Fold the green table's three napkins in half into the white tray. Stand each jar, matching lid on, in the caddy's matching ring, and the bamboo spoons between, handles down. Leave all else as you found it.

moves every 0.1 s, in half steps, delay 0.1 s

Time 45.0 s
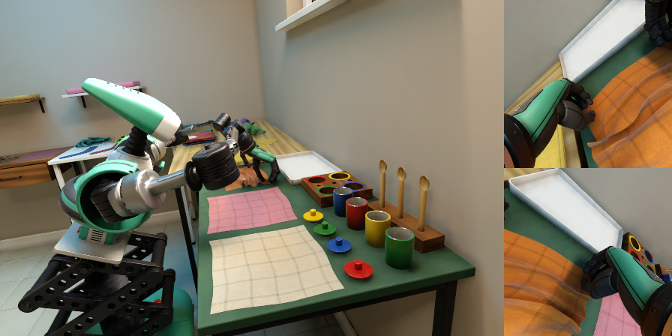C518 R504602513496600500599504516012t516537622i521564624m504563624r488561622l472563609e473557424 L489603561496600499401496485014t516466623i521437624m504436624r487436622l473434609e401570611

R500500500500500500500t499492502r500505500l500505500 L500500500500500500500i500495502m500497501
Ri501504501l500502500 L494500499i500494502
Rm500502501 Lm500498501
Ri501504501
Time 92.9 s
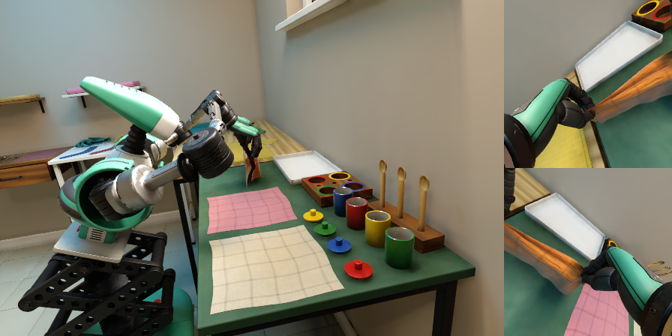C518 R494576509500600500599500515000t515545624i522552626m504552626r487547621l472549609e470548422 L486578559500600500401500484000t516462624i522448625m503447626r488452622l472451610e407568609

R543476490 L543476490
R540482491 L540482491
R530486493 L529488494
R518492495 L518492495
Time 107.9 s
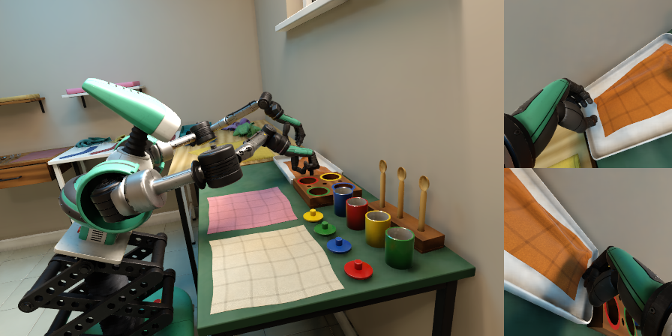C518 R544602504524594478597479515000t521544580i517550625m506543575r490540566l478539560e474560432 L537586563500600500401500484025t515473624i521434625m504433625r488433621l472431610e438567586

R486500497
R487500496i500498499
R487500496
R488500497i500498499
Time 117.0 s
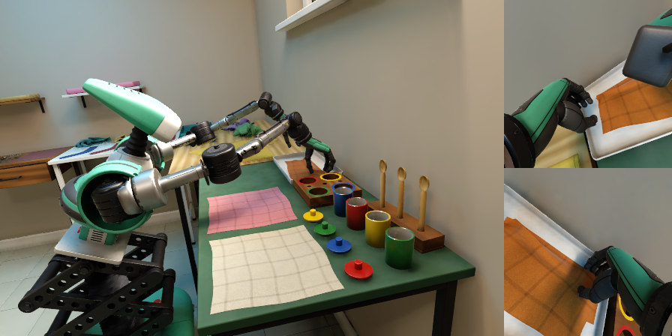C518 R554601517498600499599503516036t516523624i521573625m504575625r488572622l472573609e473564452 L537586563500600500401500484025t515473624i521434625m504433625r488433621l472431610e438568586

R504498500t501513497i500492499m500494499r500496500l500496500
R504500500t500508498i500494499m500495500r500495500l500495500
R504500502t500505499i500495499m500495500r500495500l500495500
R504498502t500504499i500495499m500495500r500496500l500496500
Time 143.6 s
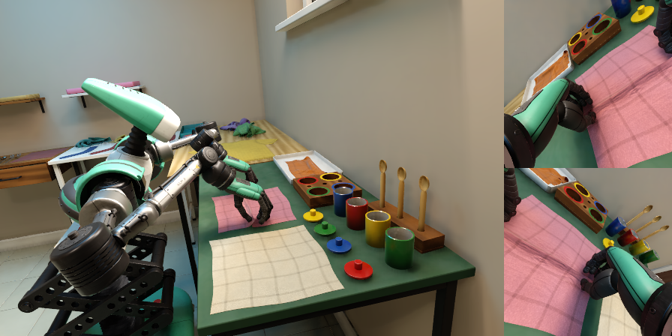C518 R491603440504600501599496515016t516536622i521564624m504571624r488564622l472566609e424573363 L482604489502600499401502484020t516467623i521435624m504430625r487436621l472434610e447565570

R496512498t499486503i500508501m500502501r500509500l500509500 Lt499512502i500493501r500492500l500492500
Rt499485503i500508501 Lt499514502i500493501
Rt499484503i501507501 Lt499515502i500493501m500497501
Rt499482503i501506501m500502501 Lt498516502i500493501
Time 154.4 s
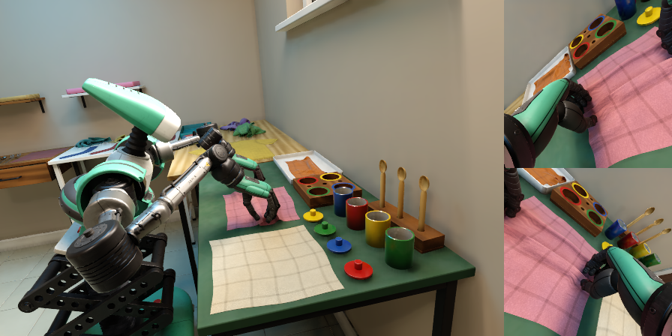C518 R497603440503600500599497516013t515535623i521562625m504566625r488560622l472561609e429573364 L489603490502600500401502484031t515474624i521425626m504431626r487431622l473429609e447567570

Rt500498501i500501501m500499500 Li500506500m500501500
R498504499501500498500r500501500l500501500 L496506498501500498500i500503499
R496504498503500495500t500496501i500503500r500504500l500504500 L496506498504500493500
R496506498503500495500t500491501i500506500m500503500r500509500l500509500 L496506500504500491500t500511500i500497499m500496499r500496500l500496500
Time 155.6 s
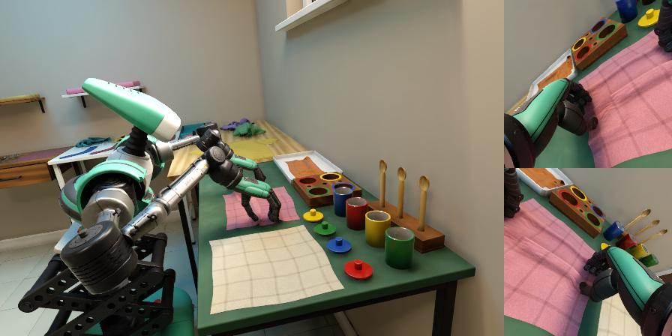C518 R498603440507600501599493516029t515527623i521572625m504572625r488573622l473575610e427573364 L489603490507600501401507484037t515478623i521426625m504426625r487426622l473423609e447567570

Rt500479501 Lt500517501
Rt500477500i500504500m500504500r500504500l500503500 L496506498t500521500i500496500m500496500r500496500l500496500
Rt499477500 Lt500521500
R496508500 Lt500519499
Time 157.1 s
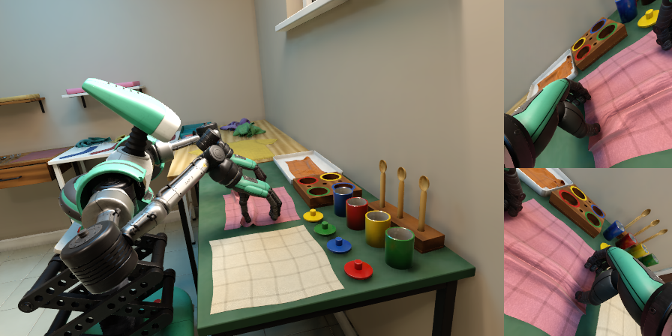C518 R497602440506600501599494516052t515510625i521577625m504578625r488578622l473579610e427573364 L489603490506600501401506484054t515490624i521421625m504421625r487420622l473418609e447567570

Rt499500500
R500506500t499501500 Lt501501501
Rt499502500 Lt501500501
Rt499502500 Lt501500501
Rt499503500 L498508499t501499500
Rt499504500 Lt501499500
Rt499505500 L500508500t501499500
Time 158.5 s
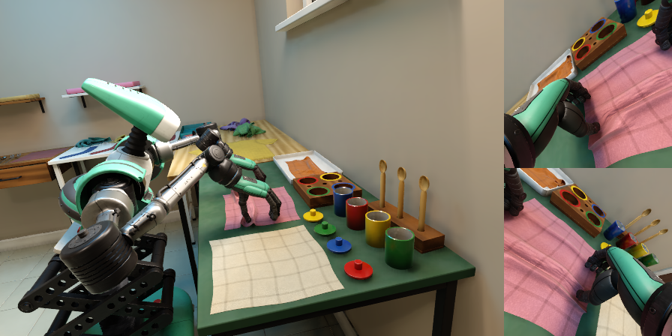C518 R497602440505600501599494516052t515513624i521580625m504580625r488580622l473582610e427573364 L488603490506600501401506484055t515489625i521418625m504418625r487417622l473415609e447567570

Rt499500500i500504500m500504500r500504500l500504500 Lt501506500i500496500m500496500r500496500l500496500
Rt500500501 L500506500t501507500
Rt500499501 Lt501507500
Lt500508500
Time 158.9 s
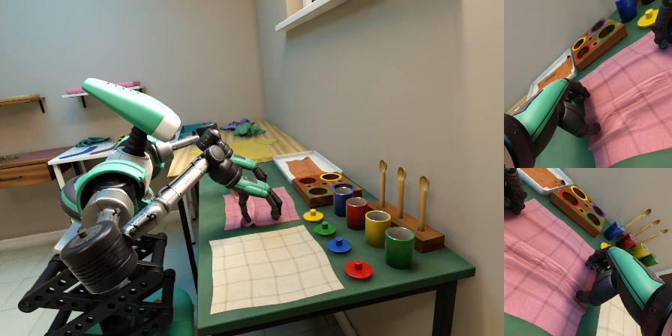C518 R497602440506600501599494516057t514511624i521584625m504584625r488584622l472587610e427573364 L488603490506600501401506484060t515489624i521414625m504414625r487413622l473411609e447567570

Rt500499500 L498508499t500508500
Lt500509499
Rt500494500i500503500m500504500r500504500l500503499 L498508499t500513499i500496500m500496500r500496500l500497499
Rt500494500 Lt500514499
Rt500493500i500503500 Lt500515499r500497500
Rt500492500 Lt500515499
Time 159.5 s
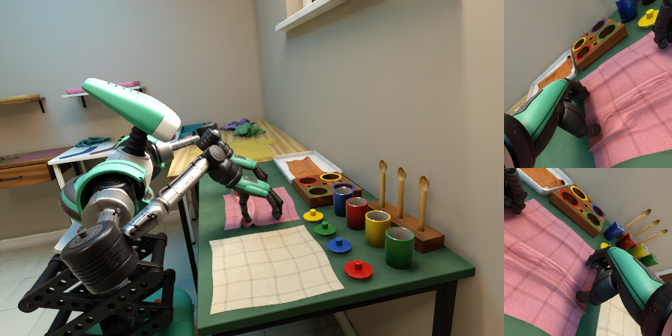C518 R497602440506600501599494516061t515510625i521587625m504587625r488587622l472589609e427573364 L489603490506600501401506484066t515492624i521411625m504411625r487410622l473409609e447567570

Rt500492500
Rt500491500 Lt501513498
Rt500487499i500504500m500503500r500504500l501501500 L496506498t501516498i500497500m500496500r500496500l500496499
Rt501485499
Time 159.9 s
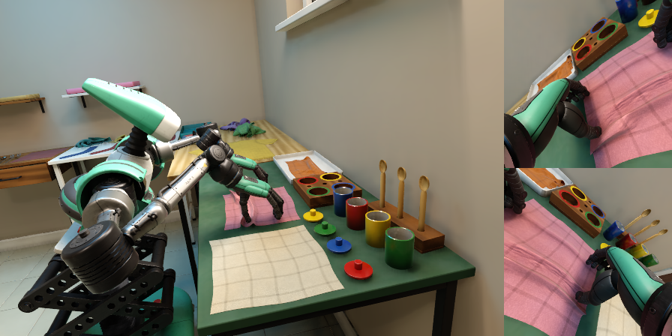C518 R497602440506600501599494516063t515509625i521588625m504588625r488588622l472590609e427573364 L489603490506600501401506484072t515497624i521410625m504410625r487409622l473408608e447567570

Rt501484499l500502500 L496506498i500497500
R496504498t501485498l499502499 L496506498t501506498
Rt500483497i500504500m500504500r500504500l499505498 Lt501508498i500496500m500496500r500496500l499495498
Rt500487497
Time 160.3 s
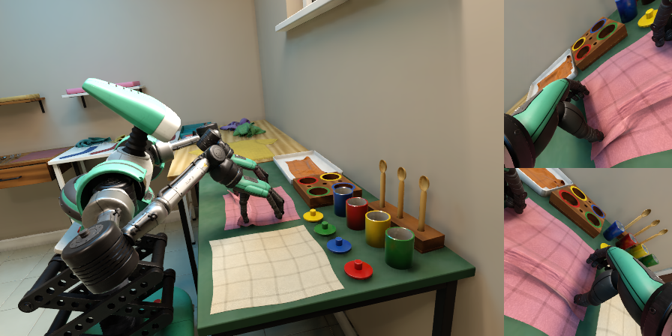C518 R497602440506600501599494516076t515500625i521591625m504591625r488592622l473591609e427573364 L489603490506600501401506484085t515506624i521406625m504406625r487405622l473406608e447567570

R499504502 Lt501506499
R499504502t500497500 L496506498t501504499
Rt500496500i500503500m500504500r500503500l500504498 L498506499t501505499i500496500m500496500r500496500l500497499
R498504499t500498500l500504498 Lt501504499
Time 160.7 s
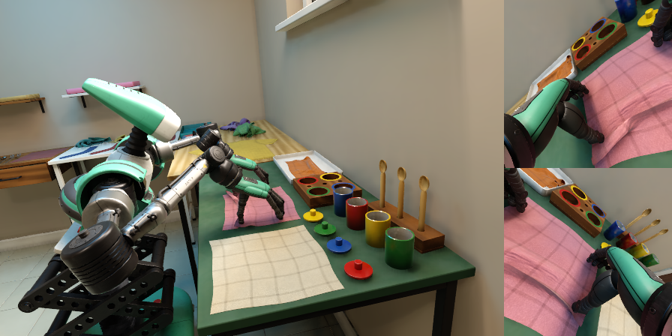C518 R497603440506600501599494516090t515490622i521595625m504594625r487596622l472595607e427573364 L489603490506600501401506484091t515509623i521403625m504403625r487402622l472402606e447567570

Rt501498500 L498508499t501503500
R498506499t501499500 Lt500502500
Rt501500500 Lt500501500
Rt500500499 Lt500501500
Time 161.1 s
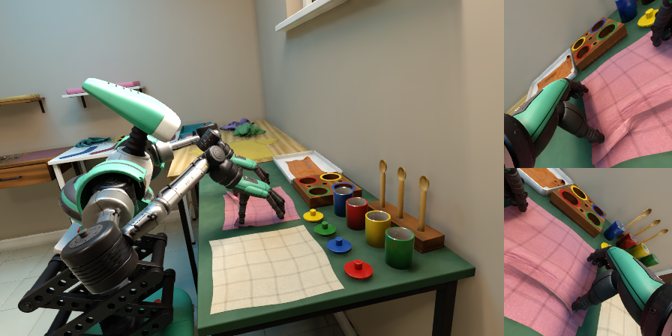C518 R497602440506600501599494516092t515491624i521598625m503598625r487598622l473596606e427573364 L489603490506600501401506484094t515508624i521399625m504399625r487398622l472401605e447567570

Rt500501499
Rt501502500 Lt501501500
Lt501501500
Rt501504501
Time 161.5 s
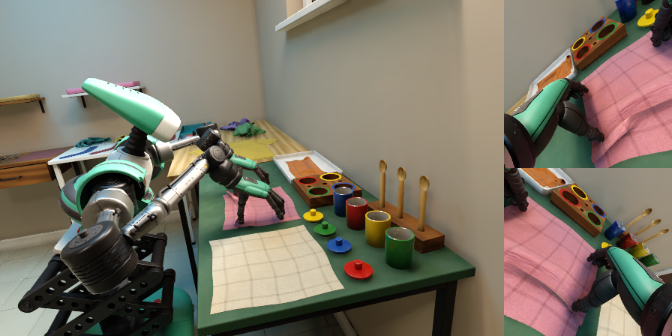C518 R497603440505600501599495516092t515491623i521598625m503598625r487598622l473597606e427573364 L488603490506600501401506484093t515507625i521399625m504399625r487398622l472401605e447567570

Rt501504501
R502500501t501505501 L498504499
R502490501500500500500t501506501 L497494501500500500500
R502484501t500508502i500499500r500496500l500498501 L497490501t500501500i500502501m500501501r501504500l500502501
R500486500500500500500t500511502i499495501m501498500r500494500l500497501 L499488502500500500500t499492502i500505502m500503501r501507500l500504502
R498492499499500502500t499505500i500495500m501495500r500497500 L498492499501500503500t500480503i500511502m500506501
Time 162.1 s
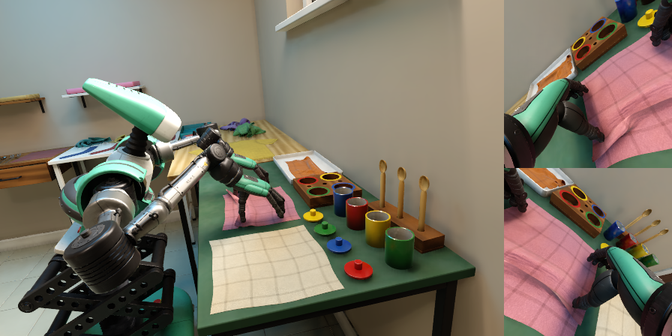C518 R497601440505600501599495516086t516497624i521598625m503598625r487598622l473596606e428573364 L488602490505600501401505484094t516508624i521399625m504399625r487399622l472401605e447567570

R500496500i500496500r500498500 L498496499t499497500i500503500m500504500r500502500
R500498500t500500499i500498499m500495500r500496500l500497501 L498500499499500502500t500498498i500505498m500504499r500504500l500504501
Rt500502500i500496500m500495500 L498500499t500502497i500499498m500504499r500504500l500503501
R498498499499500502500t500505500i500496500m500495500r500496500l500494502 L496498498499500502500t500495499i500504499m500505500r500504500
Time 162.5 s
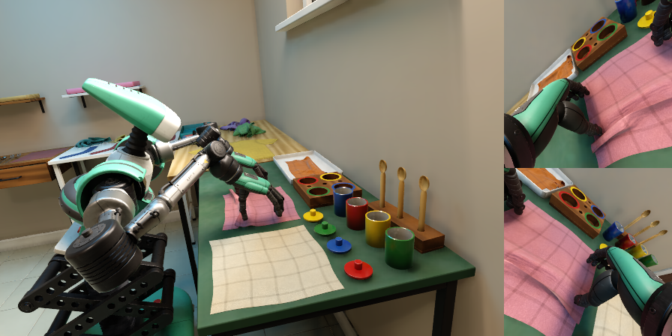C518 R497600440504600501599496516075t515502624i521592626m504593625r488593622l473593607e429573364 L488601490504600501401504484078t515498626i521407626m504404626r488405622l473406607e447566569

R498498499t500505500i500495500m500495500r500496500 L496498498t500497500i500505500m500505500r500505500l500504501
R498500499t500504500i500496500m500495500r500496500l500493501 L496500498t500495500m500509500r500505500l500508501
R496500498499500502500t500504500i500495500m500495500r500496500 L496500500499500502500i500505500m500505500
R496500498t500509500i500495500m500495500r500492500l500496500 L496500500t500491500i500509500m500508500r500508500l500507501
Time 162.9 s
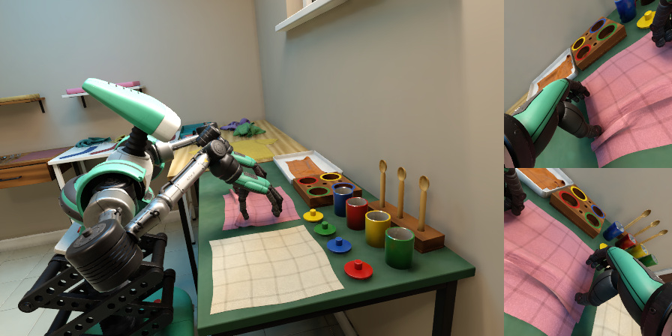C518 R497600440503600500599497516065t515507624i521587625m504587625r488587622l473587609e429573364 L487601490503600501401503484068t515494625i521412625m504411625r488411622l473412609e447566569

R496498498t500504500i500495500m500495500r500495500l500496500 L496500500499500502500t500496500i500505500r500505500l500505500
R496500500t500507500i500491500m500491500r500492500 L495500497501500503500t500492500i500508500m500510500r500509500l500506500
R496500500501500503500t500503500i500495500m500495500l500496500 L493500496t500496500m500505500r500505500l500505500
R496500498t500509500i500495500m500495500r500495500l500497500 L493500496499500502500t500492500i500506500m500505500r500509500l500506500
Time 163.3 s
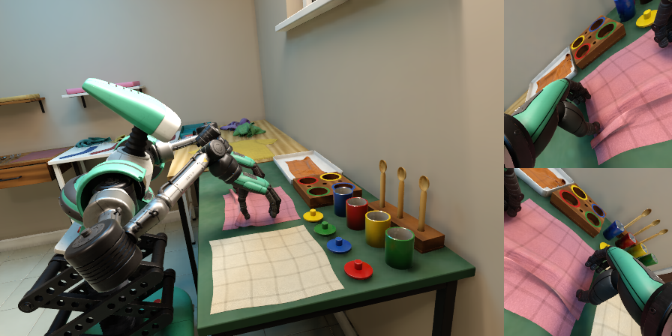C518 R496600440502600500599498516052t515513624i521580625m504580626r488580622l473581610e429573364 L486601489501600500401501484053t515487625i521420625m504420625r488418622l473420609e447566569

R496500498t500504500i500495500m500495500r500495500l500497500 L494500499t500497500i500505500m500505500r500505500l500505500
R494504499t500504500i500495500r500495500l500496500 L494502499t500496500i500505500r500505500l500504500
R494510499t500501500i500498500m500498500l500496500 L494508499t500496500i500504500m500505500r500503500
R496510498t501511498i500495499m500497499 L494512499m500501500
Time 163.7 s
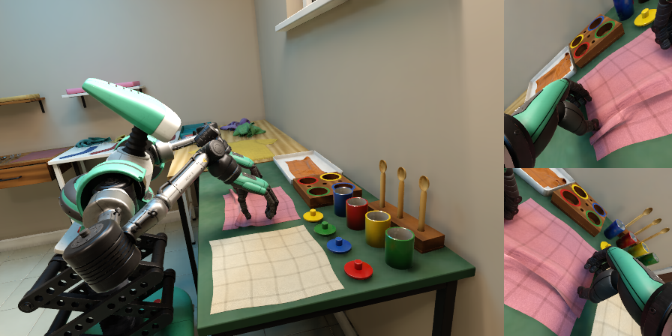C518 R495600440501600501599499516038t515520625i521573625m504573625r488574622l473577610e428573364 L485601489500600500401500484039t515481625i521427625m504427625r488426622l473426609e447566569

Rt500502500i500498500m500498500l500499500 Lt501484497i500508498m500504499
Rt500507498i500495499m500497499l500499500 Lt500497500i500502500m500501500
Rt501515496i500491498m500495499 Lt499501500i500499500
Rt500498500i500501500m499500500
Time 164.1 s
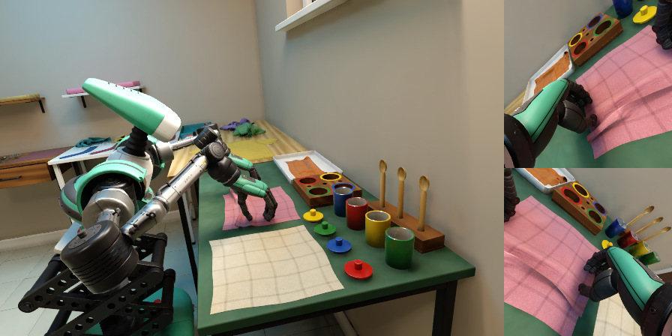C518 R494601440501600501599499516030t515525624i521570625m504570625r488572622l472574610e427573364 L484602489500600500401500484024t516470623i521433624m504430625r488428622l473427609e447567569

R499502502 L500502500m500499500
R499508502t499489503m500503501 L500506500
R500510500 L500510500t500501500
R500512500 L500512500
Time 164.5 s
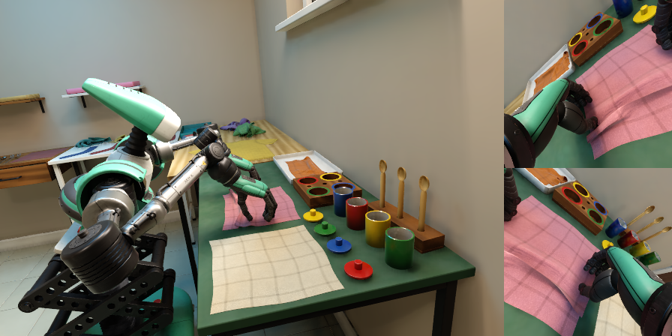C518 R494602440501600501599499516030t515525624i521570625m504570625r488572622l472573610e427573364 L484603489500600500401500484032t515477624i521429625m504429625r488428622l473427609e447568569

R500512500 L500514500
R500514500
R500514500499500502500
Rt500498500
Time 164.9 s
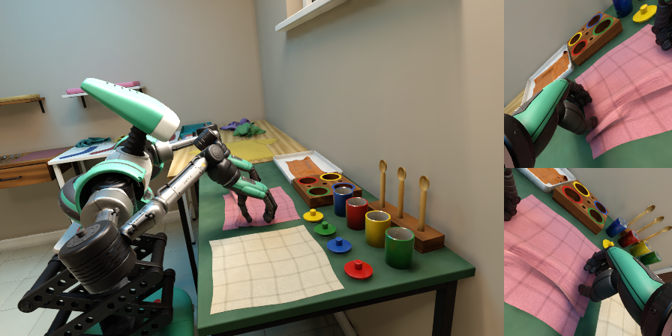C518 R494603440501600501599499516031t515524624i521571625m504571625r488572622l472573610e427573364 L484603489501600500401500484032t515476624i521429625m504429625r488428622l473427609e447568569

R502512501 Lt501502501
Rt500497500 L500512500t501499500i500501500r499505500l500504500
Lt501493499i500503500m500502500l500505500
Lt501489498i500506499m500503499
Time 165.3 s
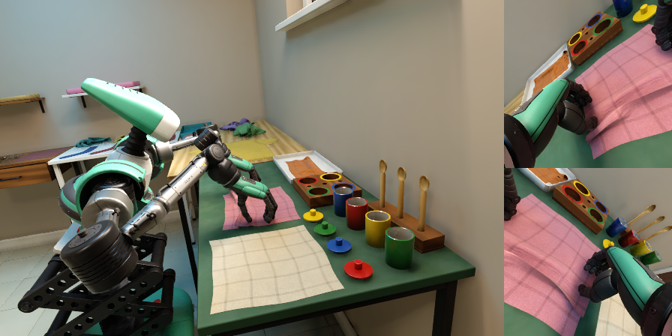C518 R494603440501600500599499516032t515524624i521571625m504571625r488572622l472573610e428573364 L484603489500600500401500484032t515476624i521429625m504429625r488429622l473427609e448568569

Rt500502500i500499500r500495500l500496500 Lr500502500
Rt501508499i500496500m500498500l500495500 L500510500t501494499r500502500l500502500
Rt501514497i500494499m500497499 L498510499501502503500t500500501i500504500r500502500l500502500
Rr500498500 Lt500504501i500503500m500501501r500502500l500502500
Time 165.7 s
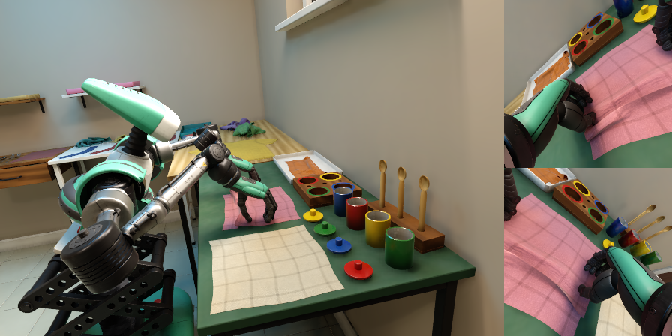C518 R495603440501600500599499516032t515523624i521570625m504570625r488568622l472570610e428573364 L484604489501600500401501484020t516466622i521431625m504432624r487434622l473432609e448568569

Rt501510498r500498500l500498500 Lt500504501l500502500
R496510498t500500501i500496500r500497500l500497500 L498510499r500502500l500502500
Rt499495502i500497500m500499501 Lt500504501
Rt499494502i500498500 Li500502500
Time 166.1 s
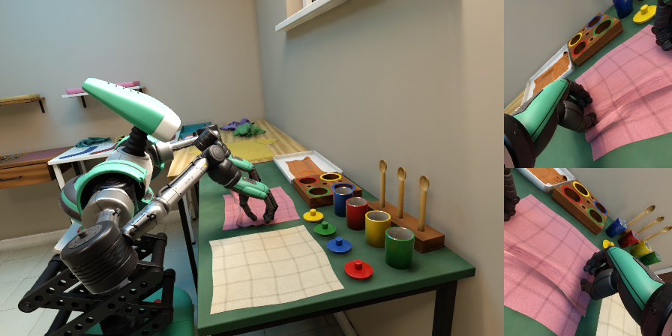C518 R495603440502600501599498516017t516536622i521568625m504568624r488565622l472567610e427573364 L485603489501600500401501484022t516469623i521431625m504432625r487436622l473434609e447568570

Ri500497500r500498500l500498500
Rt500496501 L496510498501500503500t499504501i500501500
R496512500500500500500i500498500 L496512498502500496500
R496512500500500496500t500496501 L495514497504500493500
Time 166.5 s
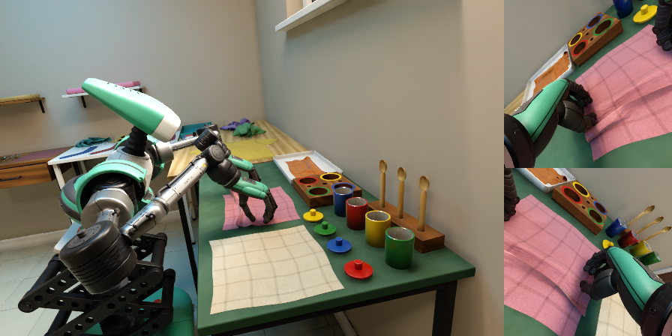C518 R495603440502600501599498516021t515532623i521568625m504567625r488563622l472565610e427573364 L485603489502600500401502484022t516469623i521431625m504432625r487437622l473435609e447568569

L496512500503500495500
R498514499t500494502
hold
R500512500
Rr500499500 Lt499506502
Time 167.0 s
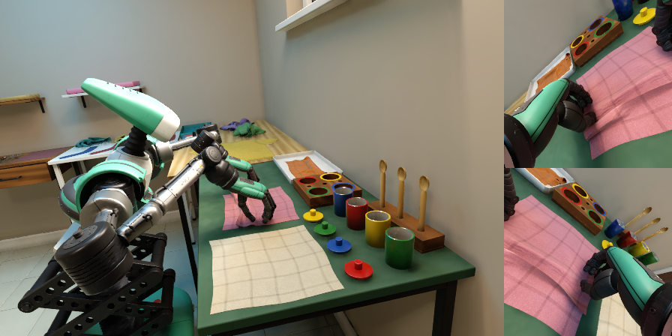C518 R494603440505600500599495516019t515534622i521567625m504568625r488562622l472564610e426573363 L484603489506600501401506484020t516467622i521432625m504432625r487437622l473435609e447568569

Rm500499500l500499500
hold
Lr500501500l500501500
hold
R500504500500500504500r500502500l500502500 L502504501500500504500r500499500l500499500
R500498500499500506500t500491501i500502500m500502500r500506500l500506500 L503498499499500511500t499509501i500498500m500498500r500494500l500494500
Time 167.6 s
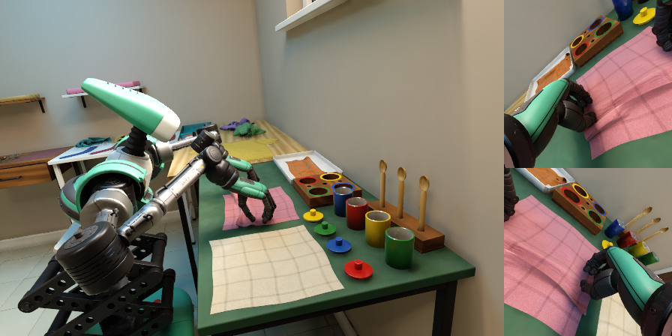C518 R494603440505600500599495516018t515533623i521567625m504567625r488562622l472563610e426573363 L484603489505600501401505484020t516467623i521432625m504433625r487438622l473436609e447568569

R498494499499500506500t500487501i500506500m500506500r500510500l500510500 L503494499t499513501i500494500m500494500r500490500l500489500
R494492499t500488501m500507500r500510500l501510500 L498492499t500512501r500490500l500490500
Rr500507500 Lt500506500
Ri500502500 Lt500502500
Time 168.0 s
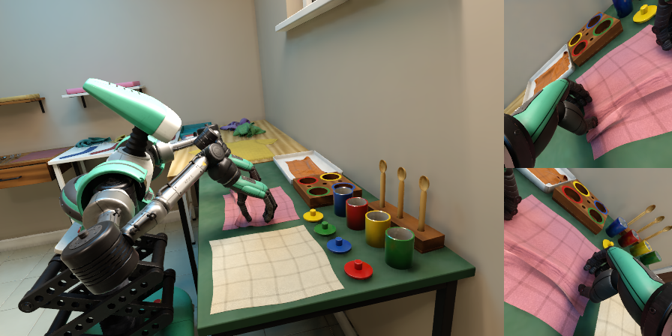C518 R494602440501600500599499516034t515522624i521572625m504572625r488571622l472573610e427573364 L484603489501600501401501484035t515478624i521428625m504428625r487429622l473426609e448568569

hold
R500504500t500501500l500501500 L500504500
R500508500t500501500 L500508500
R500510500 L500510500
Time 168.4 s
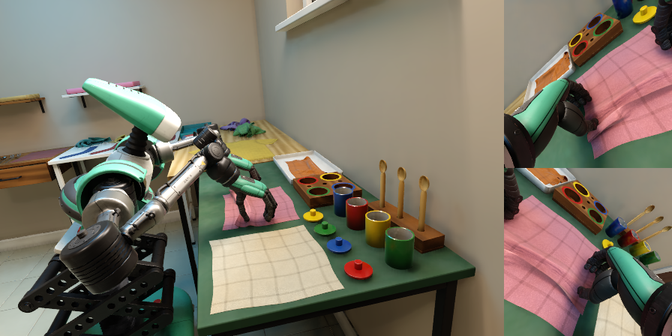C518 R494602440501600500599499516039t515519624i521574625m504574625r488574622l473575610e427573364 L484602489501600501401501484039t515480624i521426625m504427625r487426622l473424609e448568569

L500508500
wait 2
R500506500 L500506500t500500501
R500508500 L500508500
R500510500t499500500m500499500 L500510500
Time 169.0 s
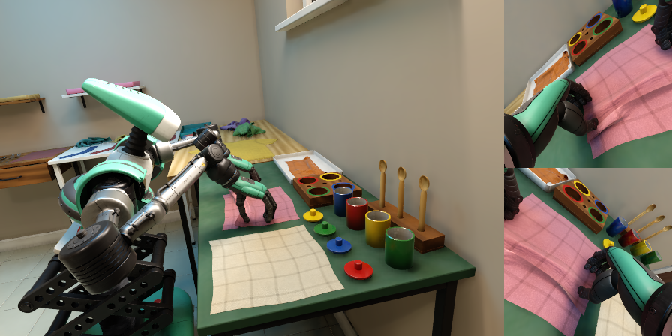C518 R494603440501600500599499516038t515520624i521574625m504574625r488574622l473576610e427573364 L484603489501600500401501484039t515480624i521426625m504426625r487426622l473424609e448568569

L502512501
R502512501
Rm500499501
Rm500499501
Rt500499501
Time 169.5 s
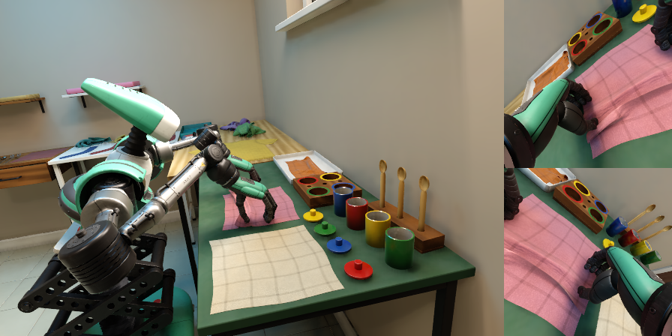C518 R494603440501600500599499515038t515520624i521574625m504574625r488574622l473576610e427573364 L484603489500600500401500484038t515479624i521426625m504426625r487426622l473424609e448568569

hold
R501512498500500500500
hold
Rm500499500 Lt501502500
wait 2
R502512501t500505500i500496500m500494500r500494500l500497500 Lt500496500i500504500m500504500r500506500l500505500
R504510500 L504510500
R506510501r500494500 L508510502m500504500l500505500
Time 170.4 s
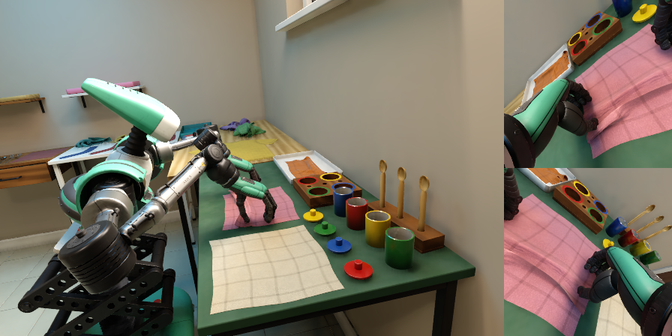C518 R494602440501600500599499515038t515520625i521573625m504573626r488573622l473576610e427573364 L484603489500600500401500484038t515480624i521427625m504427625r487427622l473425609e448569569

R506512501t500502499i500496500m500499499r500494500l500497500 L510512503i500504500m500505500r500506500l500505500
R508512502i500496500r500494500l500496500 L510512503i500504500m500504500r500506500l500505500
R511512501i500496500r500494500 L512512503t501499500m500505500r500506500l500505500
R511510501t500502500i500496500r500494500l500495500 L512512503i500504500m500505500r500506500l500505500
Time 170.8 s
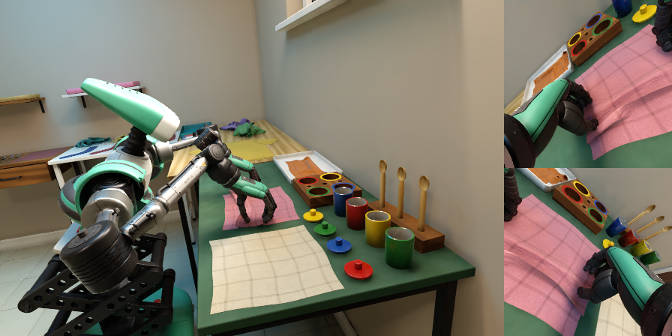C518 R494602440501600500599499516035t515518624i521568625m504570625r488564622l473571610e428573364 L485603489500600500401500484034t514482625i521432625m504433625r487435622l473432609e448569569

R511510501t500502500i500496500r500494500l500495500 L512512503i500504500m500505500r500506500l500505500
R511512501i500496500r500494500l500494500 Lm500505500r500506500l500505500
Ri500496500r500494499l500494500 L507512504t501495500i500504500m500505500r500506500l500505500
R506512501t500505500i500496501r500494499l500494500 Li500504500m500505500r500506500l500505500
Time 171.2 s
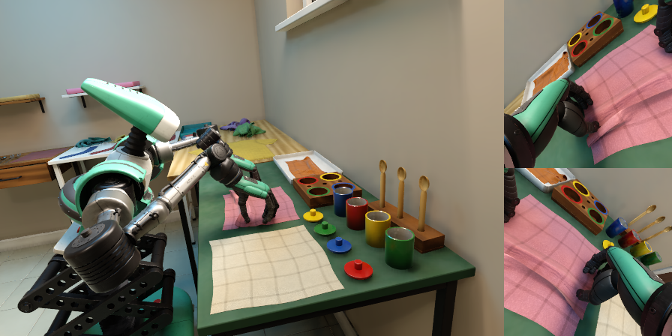C518 R496603440501600500599499515038t515513625i521562625m504570625r488557622l472565610e429574364 L486603489500600500401500484033t515486625i521437625m504439625r487443622l473438609e448569569

Ri500496500r500494500l500494500 Li500504500m500505500r500506500l500505500
Ri500495500l500494500 L506512501i500504500m500505500r501506500l500505500
Ri500494500r500495500l500494499 Li500504501m500505500r501505499l500505500
Rl500494499 Li500504500m500500499l500505500
